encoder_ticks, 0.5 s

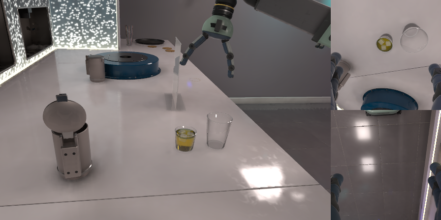R joints -20 114 181 0 -114 -70, 568 16 304, 0 0 -100, 0 100 0, 126, tips 0 -75 146, 12 74 147, -12 74 147. L joints 49 109 145 -17 -105 13, 356 632 258, -17 23 -96, -40 -90 -15, 126, tips 0 75 145, 12 -74 147, -12 -74 147. Torso joints 715. Camera -341 867 427, 90 -15 -40, -14 -99 5
1824,3344,181,2048,752,1248,126,0,-75,146,12,74,147,-12,74,147,2610,3292,145,1857,857,2195,126,0,75,145,12,-74,147,-12,-74,147,715

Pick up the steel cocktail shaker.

1824,3344,181,2048,752,1248,126,0,-75,146,12,74,147,-12,74,147,2677,3222,131,1744,1056,1918,126,0,75,145,12,-74,147,-12,-74,147,715
